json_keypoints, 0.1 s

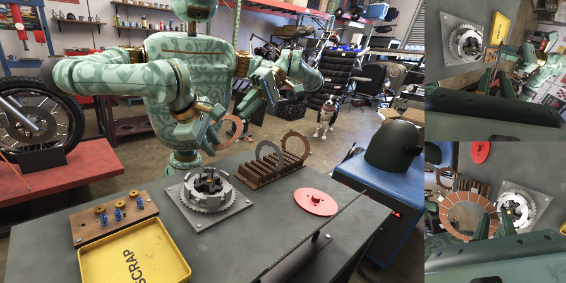R 515 -89 1058, -11 57 -82, 64 -58 -50, 27. L 461 25 1129, 18 -78 -60, 12 -59 80, 20. Base. Camera 951 -299 1304, -81 39 -43, 40 91 6
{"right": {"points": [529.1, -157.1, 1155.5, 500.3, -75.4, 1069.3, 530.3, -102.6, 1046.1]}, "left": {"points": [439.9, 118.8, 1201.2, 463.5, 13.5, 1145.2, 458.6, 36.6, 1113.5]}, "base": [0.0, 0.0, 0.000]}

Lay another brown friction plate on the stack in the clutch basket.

{"right": {"points": [528.8, -153.4, 1152.8, 510.1, -87.0, 1054.1, 523.1, -99.4, 1045.3]}, "left": {"points": [435.8, 138.8, 1211.1, 457.4, 42.4, 1140.1, 451.5, 69.8, 1112.2]}, "base": [0.2, 0.1, 0.000]}
